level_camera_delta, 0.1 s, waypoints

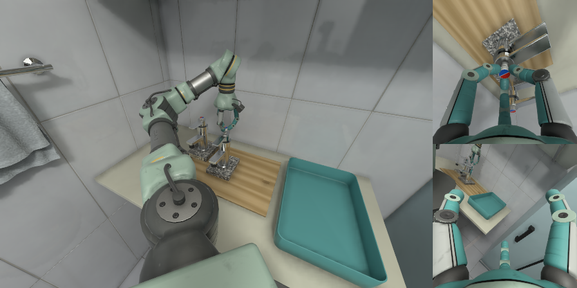R 362 172 -280, 3 7 100, 100 -7 -3, 142, tips 0 -82 147, 71 41 147, -71 41 147. L 39 333 592, 0 100 0, -49 0 -87, 18, tips 0 16 146, 15 -9 147, -15 -10 147. Base. Head 72 35. Camera 578, 0 58 81, 100 0 0

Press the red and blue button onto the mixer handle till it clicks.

R500500500500500500500 L501511498500497500486t500491497i489507495m512507494 B500500500 E499500
